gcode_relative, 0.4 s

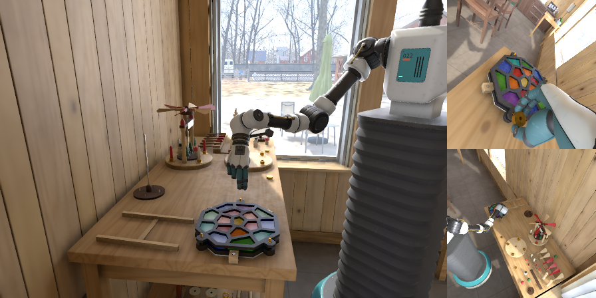R 571 -297 87, 0 0 -100, 73 69 0, 20, tips 15 29 124, 24 64 125, 6 65 125, -10 43 56, -22 42 51. Base. Camera 1182 373 489, -59 -75 -29, -79 62 0

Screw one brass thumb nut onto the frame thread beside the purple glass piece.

G91 G1 X0.4 Y0.6 Z0.1 A0.1 B0.2 C0.5 S5.5
